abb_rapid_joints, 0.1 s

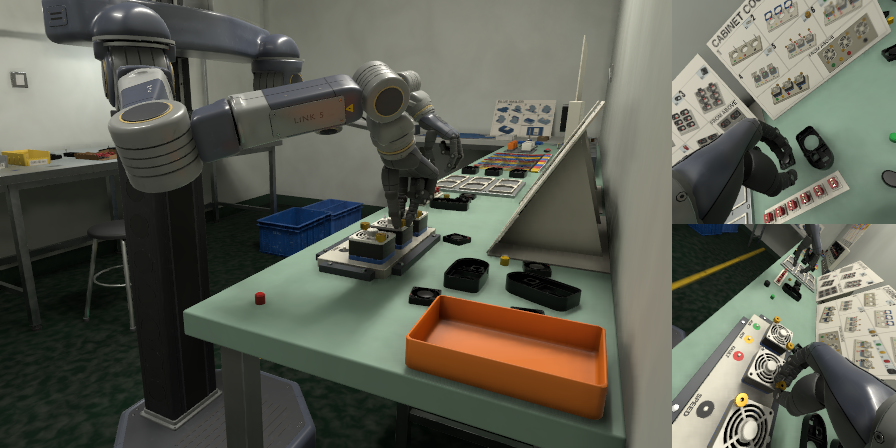R joints 33 74 -75 80 96 -74 -42, 511 -57 70, 0 -1 -100, 11 99 -1, 6, tips 15 36 124, 23 57 125, 6 58 125, -10 43 56, -22 41 51. L joints 90 74 -76 106 71 -71 12, 450 405 98, 0 -1 -100, -100 0 0, 22, tips 16 -28 125, 24 -65 125, 6 -65 125, -10 -40 66, -22 -40 59. Torso joints 477. Base. Camera 775 -791 267, -45 85 -26, 88 47 0
T_ROB_R: MoveAbsJ [33.4,74.4,-74.8,80.2,95.7,-73.8,-42.0], vmax, fine, tool0;
T_ROB_R: g_MoveTo 6.5;
T_ROB_R: Set_thumb [15.2,36.1,123.9];
T_ROB_R: Set_index [23.4,56.6,125.3];
T_ROB_R: Set_middle [5.9,58.5,125.0];
T_ROB_R: Set_ring [-10.3,42.7,55.7];
T_ROB_R: Set_little [-21.9,41.4,51.1];
T_ROB_L: MoveAbsJ [90.4,74.4,-75.7,106.0,70.9,-71.1,12.1], vmax, fine, tool0;
T_ROB_L: g_MoveTo 22.3;
T_ROB_L: Set_thumb [15.6,-28.1,124.7];
T_ROB_L: Set_index [23.7,-65.4,125.3];
T_ROB_L: Set_middle [6.3,-65.4,124.8];
T_ROB_L: Set_ring [-9.8,-40.2,66.1];
T_ROB_L: Set_little [-21.6,-39.6,59.4];
Set_torso [477.1];
Set_base [0.0,0.0,0.0];

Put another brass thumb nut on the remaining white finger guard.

T_ROB_R: MoveAbsJ [37.9,74.0,-78.4,91.6,80.7,-65.1,-11.1], vmax, fine, tool0;
T_ROB_R: g_MoveTo 0.0;
T_ROB_R: Set_thumb [15.2,47.3,120.5];
T_ROB_R: Set_index [22.0,48.7,122.3];
T_ROB_R: Set_middle [5.9,52.8,122.4];
T_ROB_R: Set_ring [-10.7,42.2,56.1];
T_ROB_R: Set_little [-21.2,40.6,52.0];
T_ROB_L: MoveAbsJ [90.3,74.4,-75.8,105.9,70.9,-71.1,12.1], vmax, fine, tool0;
T_ROB_L: g_MoveTo 21.9;
T_ROB_L: Set_thumb [15.5,-28.2,124.7];
T_ROB_L: Set_index [23.7,-65.3,125.3];
T_ROB_L: Set_middle [6.3,-65.6,124.9];
T_ROB_L: Set_ring [-9.8,-40.1,65.6];
T_ROB_L: Set_little [-21.0,-39.6,58.9];
Set_base [-0.1,0.1,0.0];
